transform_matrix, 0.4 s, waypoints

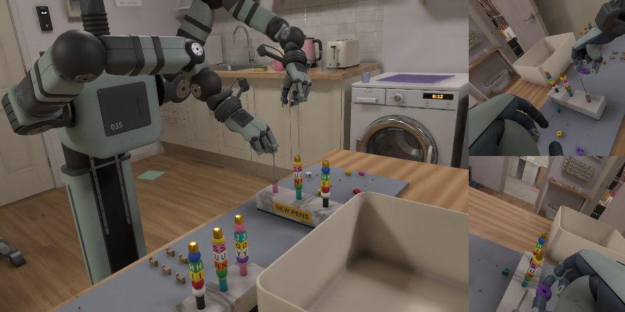R 536 92 154, 12 41 -90, 96 -27 1, 6, tips 15 25 90, 15 50 92, 6 37 56, -8 35 50. L 471 271 219, -15 -31 -94, -91 42 1, 12, tips 14 -22 91, 14 -57 91, 5 -37 62, -9 -34 56. Base. Camera 1003 -509 410, -65 69 -32, 74 67 -8
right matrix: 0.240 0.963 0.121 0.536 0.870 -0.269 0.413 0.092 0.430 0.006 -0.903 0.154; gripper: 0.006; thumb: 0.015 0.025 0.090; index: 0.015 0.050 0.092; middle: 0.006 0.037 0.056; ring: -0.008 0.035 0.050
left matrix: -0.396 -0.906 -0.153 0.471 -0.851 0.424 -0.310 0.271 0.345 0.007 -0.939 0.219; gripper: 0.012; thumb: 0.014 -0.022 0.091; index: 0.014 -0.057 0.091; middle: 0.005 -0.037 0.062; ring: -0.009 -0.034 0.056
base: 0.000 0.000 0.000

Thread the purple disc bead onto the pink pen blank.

right matrix: 0.235 0.963 0.131 0.540 0.872 -0.268 0.409 0.106 0.429 0.018 -0.903 0.149; gripper: 0.000; thumb: 0.015 0.028 0.089; index: 0.016 0.046 0.090
left matrix: -0.396 -0.906 -0.152 0.471 -0.851 0.424 -0.309 0.272 0.345 0.007 -0.939 0.218; thumb: 0.014 -0.022 0.090; middle: 0.006 -0.037 0.061; ring: -0.009 -0.034 0.055
